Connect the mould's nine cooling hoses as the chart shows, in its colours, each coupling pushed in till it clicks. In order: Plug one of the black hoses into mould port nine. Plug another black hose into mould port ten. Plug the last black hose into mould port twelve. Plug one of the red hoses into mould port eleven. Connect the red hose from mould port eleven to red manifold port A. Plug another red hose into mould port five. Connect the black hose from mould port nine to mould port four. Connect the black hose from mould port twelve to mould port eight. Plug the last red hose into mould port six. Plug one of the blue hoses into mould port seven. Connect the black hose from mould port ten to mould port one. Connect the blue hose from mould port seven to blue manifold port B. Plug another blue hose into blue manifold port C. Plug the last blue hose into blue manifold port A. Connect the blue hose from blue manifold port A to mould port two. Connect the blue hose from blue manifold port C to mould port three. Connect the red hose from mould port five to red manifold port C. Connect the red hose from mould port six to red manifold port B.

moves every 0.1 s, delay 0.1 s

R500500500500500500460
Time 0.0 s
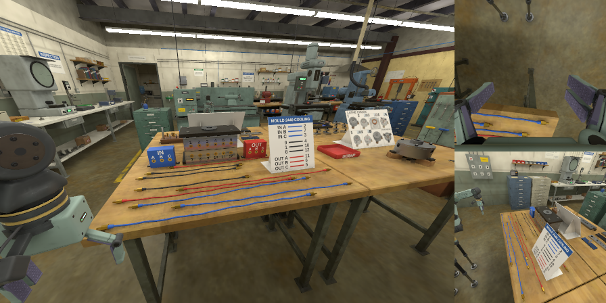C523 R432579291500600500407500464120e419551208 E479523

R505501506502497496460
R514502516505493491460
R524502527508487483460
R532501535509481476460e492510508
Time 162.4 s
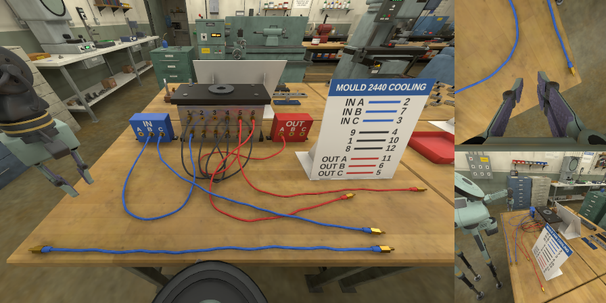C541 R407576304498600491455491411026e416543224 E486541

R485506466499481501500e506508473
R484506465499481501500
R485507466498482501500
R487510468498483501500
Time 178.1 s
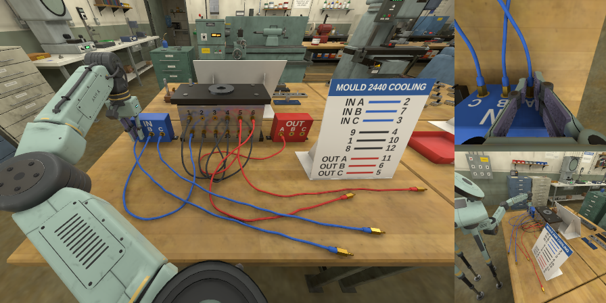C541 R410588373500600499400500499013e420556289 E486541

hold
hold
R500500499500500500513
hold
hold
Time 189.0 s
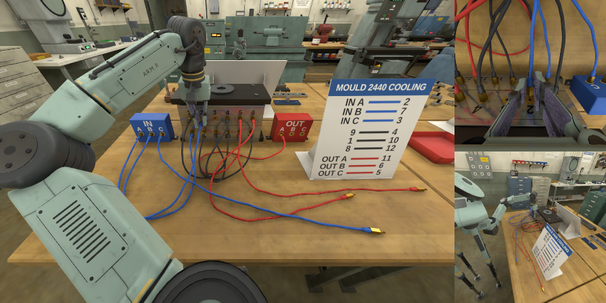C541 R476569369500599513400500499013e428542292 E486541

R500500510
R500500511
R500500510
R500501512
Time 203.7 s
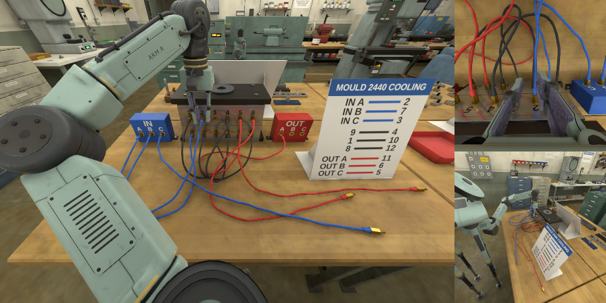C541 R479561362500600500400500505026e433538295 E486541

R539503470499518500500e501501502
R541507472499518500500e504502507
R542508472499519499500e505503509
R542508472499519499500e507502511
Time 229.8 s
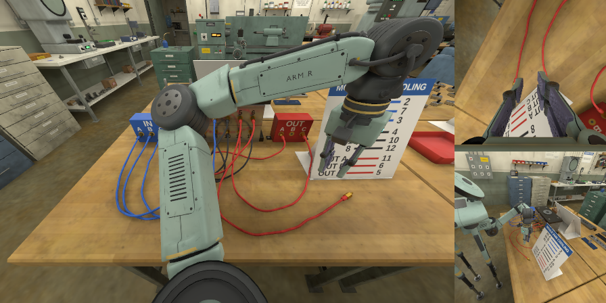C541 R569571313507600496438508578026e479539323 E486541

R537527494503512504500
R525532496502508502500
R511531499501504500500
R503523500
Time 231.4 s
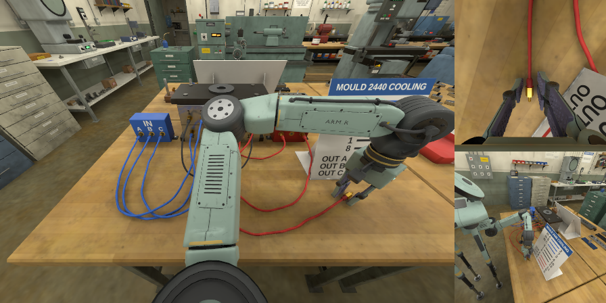C541 R586597311500600499453500588026e498547329 E486541

hold
R500502500500500501474
hold
hold
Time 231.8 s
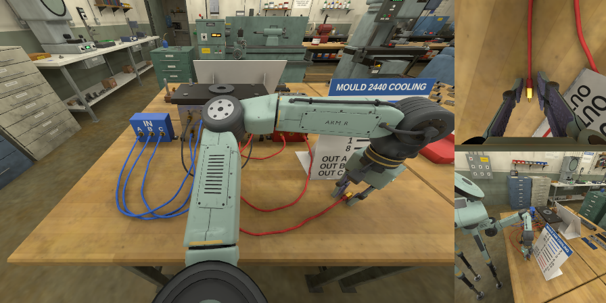C541 R586597311500600500453500588026e498547329 E486541

R499502501500499500500
hold
hold
hold
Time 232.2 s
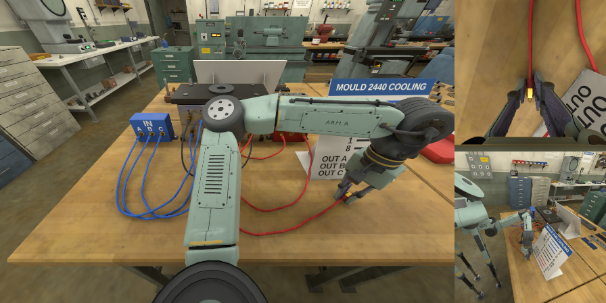C541 R586597311500600500453500588014e498547329 E486541

hold
hold
hold
R497489501e498492497
R494475501e495487495
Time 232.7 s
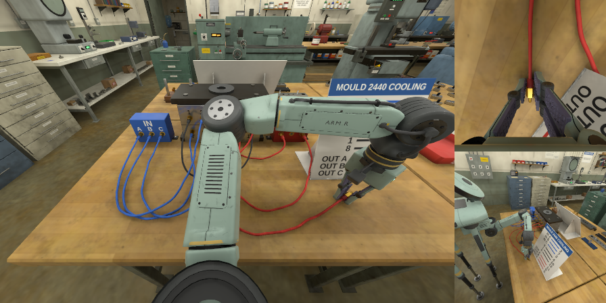C541 R586597311500600500453500588014e498547329 E486541

R488462501500499499500e489484493
R481458502499497499500e482483492
R470460505498492498500
R460467507498488498500
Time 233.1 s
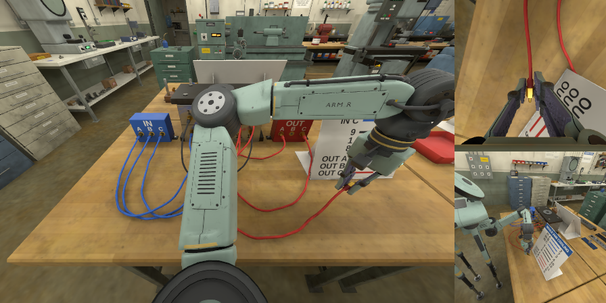C541 R581583311501600500451501587014e493541326 E486541

R453473509497486497500
R451478510497485496500
R451480513497483496500e448502485
R454481517496482496500e452502483
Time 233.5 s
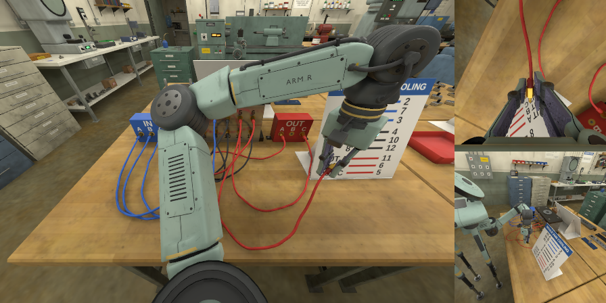C541 R562571315507600497435507576014e472540322 E486541

R461484523496482496500e460504484
R470488529496482496500
R479493536497481496500
R487496541497481495500
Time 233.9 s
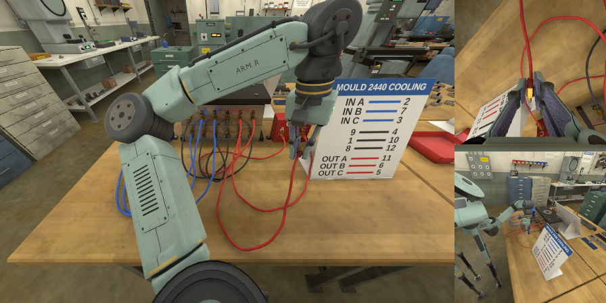C541 R545564324515599495418516555014e455542316 E486541

R494499546497481495500
R499502548497481495500e501502502
R507506548498482495500
R514510547499482495500
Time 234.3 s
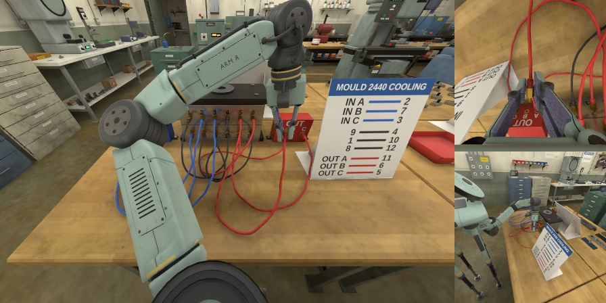C541 R542563343524597494408524529014e453544316 E486541

R525517543498483496500
R533523536499486496500e522507514
R532525525500490497500e519507512
R528527517500493498500e516510511
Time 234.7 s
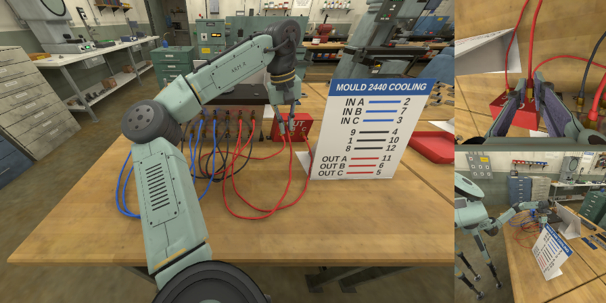C541 R551570361530595497405530506014e460547321 E486541

R524528511e512512509
R521529506501499499500e509512508
R518526502
R515523501
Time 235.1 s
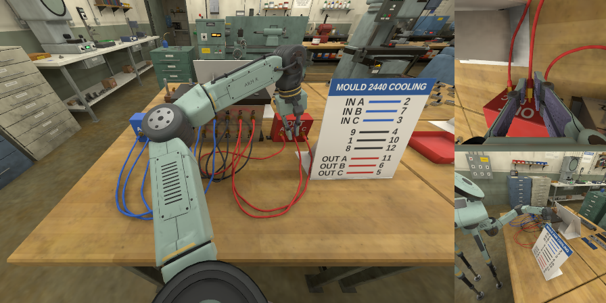C541 R561582367532595499405532500014e466551325 E486541

R508514501
R503505500
hold
hold
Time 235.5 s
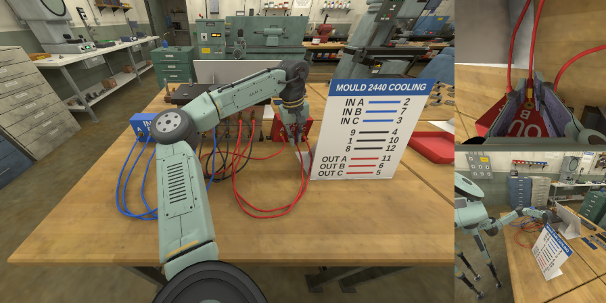C541 R565588367532595500405532500014e468555327 E486541

R500500502499499500500
R501500505
R501500507
R500500508
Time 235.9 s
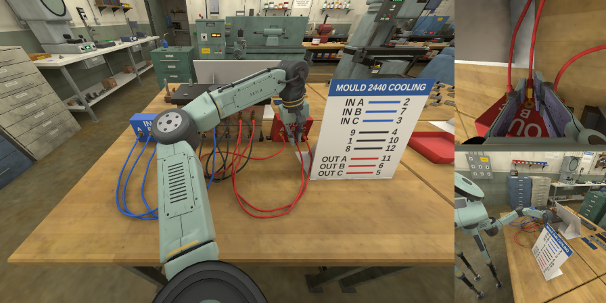C541 R565588368532595499405532499014e469555327 E486541

R499500509
R500501509
R500501510
R500501511
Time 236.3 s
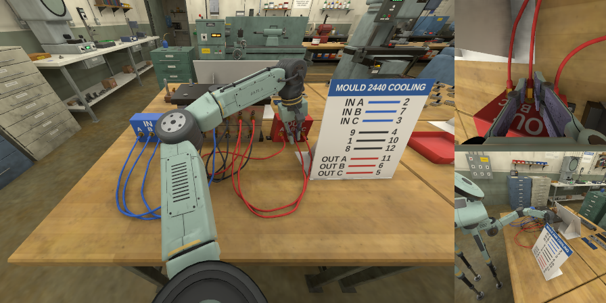C541 R565588371532595498405532499014e471555328 E486541

R500501511
R500501513
hold
hold
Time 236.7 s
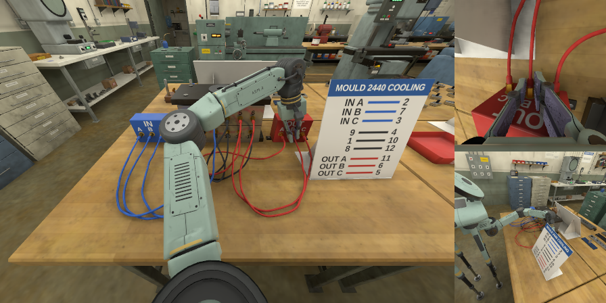C541 R565588374532595497405532499014e473556329 E486541

R499500504
R499500501e495496497
R499500499
R500500498
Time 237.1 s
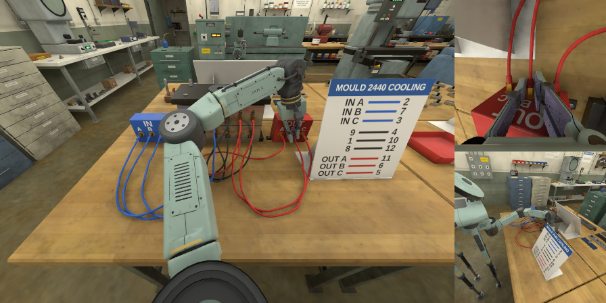C541 R565588373532595498405532499014e472555328 E486541

hold
hold
R499500499500500500512
hold
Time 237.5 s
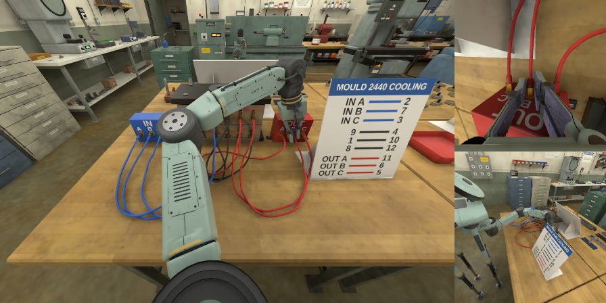C541 R565588373532595499405532499014e471555328 E486541

hold
hold
R498494498
R494484496
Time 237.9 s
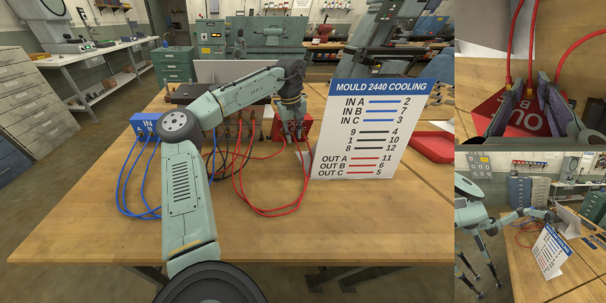C541 R565588373533595499405533499026e471555328 E486541

R489475493
R485468490500500501500e491482491
R479466487501500502500
R474466482502500504500
